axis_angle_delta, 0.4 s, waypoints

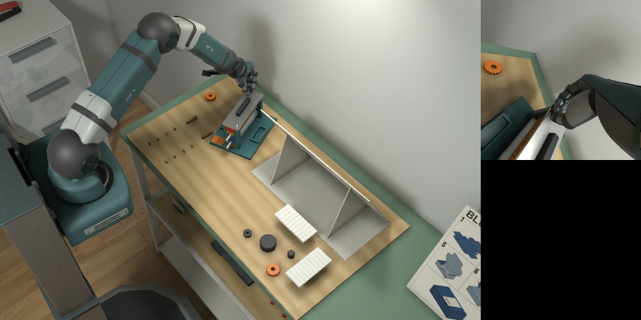R 692 226 141, 11 -16 -98, 83 56 0, 15, tips 14 32 124, 21 64 125, 3 60 125. Base. Camera -62 -895 1467, 33 52 -78, 83 -56 -2

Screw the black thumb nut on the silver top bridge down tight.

position: 0.1 0.2 0.0; rotation: 0.54 0.27 -0.80 14.8; gripper: 0.0; thumb: 0.5 3.1 -1.4; index: -0.1 -1.9 -0.8; middle: 0.1 -1.1 -0.5
base: 0.0 0.0 0.0
